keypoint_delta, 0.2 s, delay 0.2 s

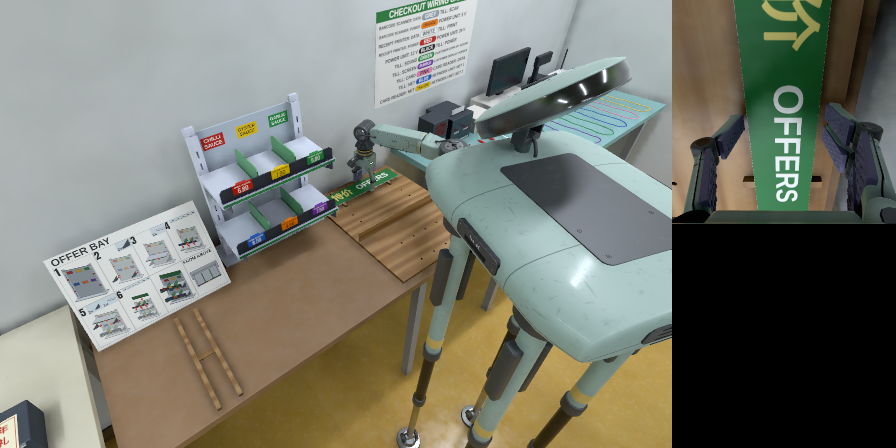R 79 947 1324, 0 100 1, -59 0 81, 85. Base. Camera 983, -3 66 75, 100 5 0

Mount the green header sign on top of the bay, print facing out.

R500501500487500518511500484 B500500500
